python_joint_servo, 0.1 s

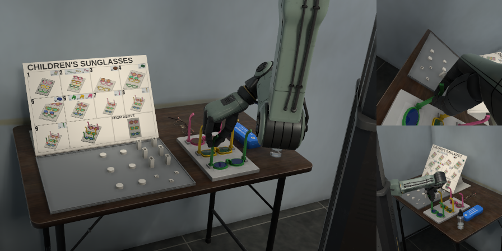R joints 76 -4 100 45 -104 -105, 295 -266 102, 18 -3 -98, 81 57 13, 0, tips 19 48 148, 22 65 149, 8 55 76, -13 51 68. Torso joints 725. Base. Camera 8 897 722, 27 -86 -43, -94 -33 6
arm.servo_j([1.330, -0.065, 1.754, 0.789, -1.812, -1.833])
arm.gripper.move(0.000)
arm.move_thumb(0.019, 0.048, 0.148)
arm.move_index(0.022, 0.065, 0.149)
arm.move_middle(0.008, 0.055, 0.076)
arm.move_ring(-0.013, 0.051, 0.068)
torso.move(0.725)
base.move(0.000, 0.000, 0.000)

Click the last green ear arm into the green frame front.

arm.servo_j([1.329, -0.064, 1.725, 0.782, -1.793, -1.850])
arm.move_thumb(0.024, 0.076, 0.135)
arm.move_index(0.028, 0.038, 0.136)
arm.move_ring(-0.013, 0.051, 0.067)
